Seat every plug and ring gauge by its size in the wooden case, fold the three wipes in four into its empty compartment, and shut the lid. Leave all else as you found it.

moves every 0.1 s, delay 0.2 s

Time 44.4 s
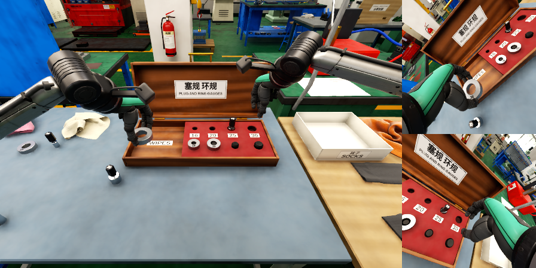C541 R547573360500600502501498600032t515523625i523570625m506571626r490540566l479539560e606532275 L465576336500600499480499402050t515487624i524422625m506422625r490457556l478458550e391555265 E500533

R529491483499501500500 L545500506501504500500e531501525
R529492483499502500500 L545499507501504500500e532501523
R529492483499502500500 L545500507500504500500e534501521
R530492483499502500500 L545500507500504499500e534500519
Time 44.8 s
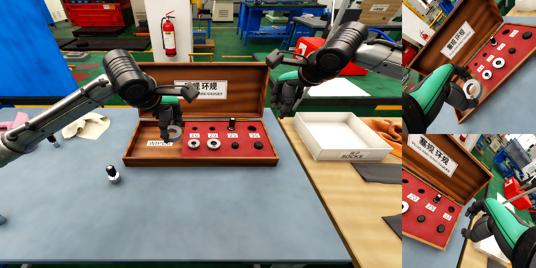C541 R560569353500600501502499600032t515523625i523570625m506571626r490540566l479539560e615531266 L484577339500600500474500403050t515487624i524422625m506422625r490457556l478458550e404557277 E500533

R530493482500502500500 L545499506501504499500
R530494482500502500500 L545500506501504500500
R530493483 L545499507501504500500
R530493483499502500500 L544500506501504499500
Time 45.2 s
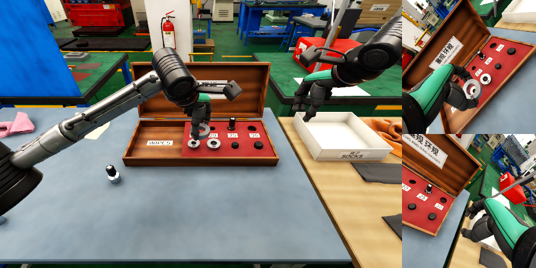C541 R573566345500600501506499600032t515523625i523570625m506571626r490540566l479539560e622531255 L504577342500600500468500405050t515487624i524422625m506422625r490457556l478458550e420557286 E500533

R530493483 L543500506501504499500
R530492483500502500500 L541501506500504499500t502477496i498511498
R529492483500502500500 L538502506500504500500
R529493483500502500500 L535503506501504500500e530492503
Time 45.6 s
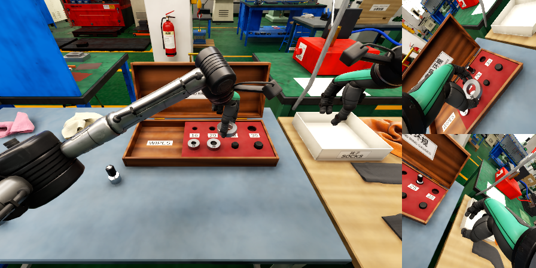C541 R586563338500600500508500600032t515523625i523570625m506571626r490540566l479539560e627532243 L524578345500600500462500407050t515487624i524422625m506422625r490457556l478458550e436556291 E500533

R530493483500502500500 L534504506501503499500e528492501
R529493484500502500500 L532504506501503499500e527490501
R525493485 L531504505500504499500e524484501
R520495488499501500500 L526502504500503499500e520482501
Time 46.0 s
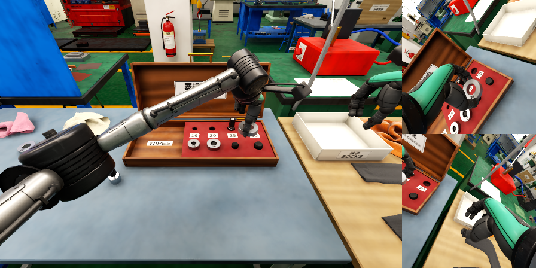C541 R599560331500600501511499599032t515523625i523570625m506571626r490540566l479539560e629532231 L539580348500600500458500409050t516487624i523422625m506422625r490457556l478458550e451553292 E500533

R514496492 L518500503e514486500
R507498496500501500500 L509501502501501500500e508493500
R502499498
hold
